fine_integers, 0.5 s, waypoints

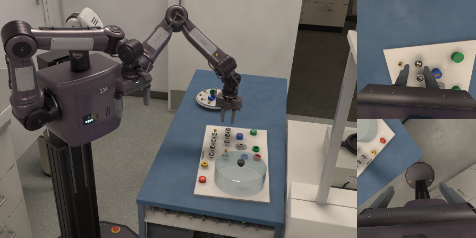R 305 37 1217, 0 0 -100, 0 -100 0, 110. L 314 569 950, -1 0 -100, 91 43 0, 34. Base. Camera 1333 -785 1952, -60 61 -51, 71 71 1
30539,3727,121662,31386,4,-22,11000,31360,56887,95025,-16802,-26459,-15,3446,0,0,0

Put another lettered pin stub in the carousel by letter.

30533,3737,121657,31392,3,-44,11000,38146,48643,93221,-17089,-26371,-34,3446,-6,0,3
